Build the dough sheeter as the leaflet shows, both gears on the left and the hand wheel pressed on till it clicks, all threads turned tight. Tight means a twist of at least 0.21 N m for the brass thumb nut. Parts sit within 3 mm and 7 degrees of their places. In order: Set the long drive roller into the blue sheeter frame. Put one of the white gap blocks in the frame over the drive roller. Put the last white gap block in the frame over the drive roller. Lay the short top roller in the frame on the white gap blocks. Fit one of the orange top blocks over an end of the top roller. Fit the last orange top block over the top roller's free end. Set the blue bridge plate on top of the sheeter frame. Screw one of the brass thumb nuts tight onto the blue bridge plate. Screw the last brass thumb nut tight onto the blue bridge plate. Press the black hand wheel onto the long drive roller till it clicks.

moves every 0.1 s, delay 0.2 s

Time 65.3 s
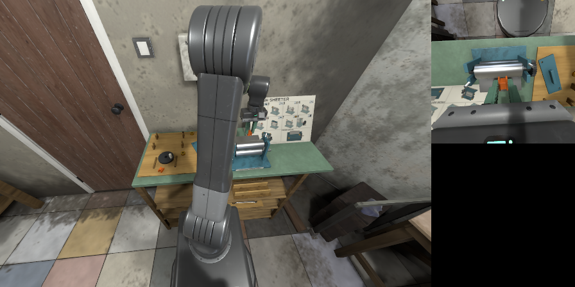C544 R544619394499600500401499487020e502515325 E495544

R538500501500501499500
R528500501
R519500500501501499500
R511500500
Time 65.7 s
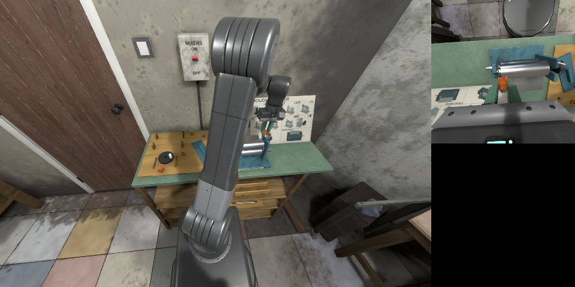C544 R561619395499600499401499488020e510518330 E495544

hold
hold
hold
hold
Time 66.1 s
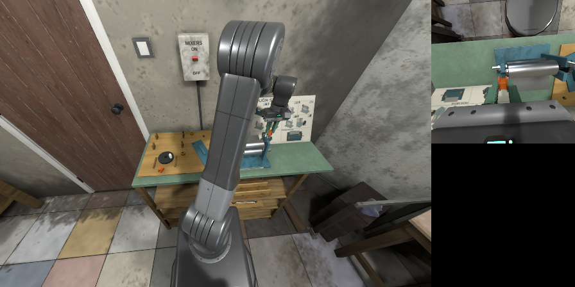C544 R564619395500600500401500489020e512519331 E495544

hold
R497499499
hold
hold
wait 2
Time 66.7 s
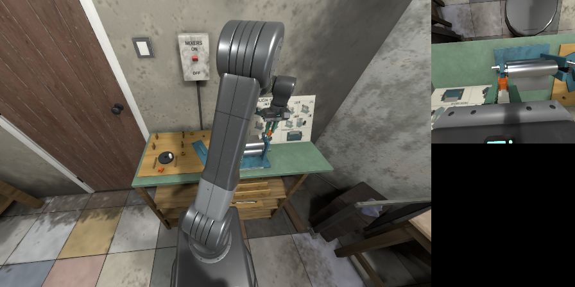C544 R564619395500600500401500489020e511519331 E495544

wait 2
R499506499499500501500
R500513499
R501516499500500501500
R500515499500500501500
R499513499
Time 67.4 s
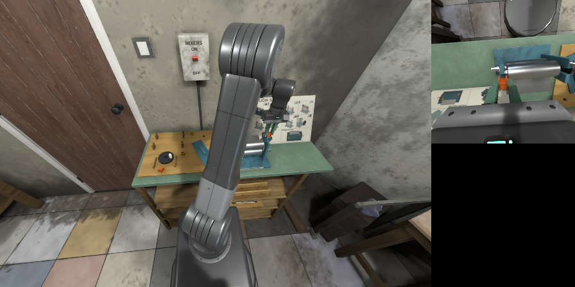C544 R564625395498600499401498489020e513520333 E495544

R499511499
R499510499
R499510499
R499510499
